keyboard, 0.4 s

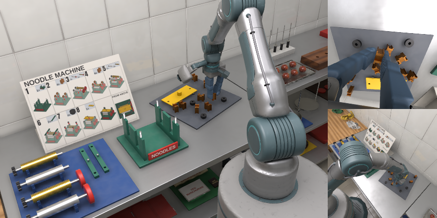R 164 852 1311, 0 100 1, -85 1 -53, 17. Base. Camera 928, -3 57 82, 100 5 0

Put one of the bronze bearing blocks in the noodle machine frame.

> a61 r58 s40 x17
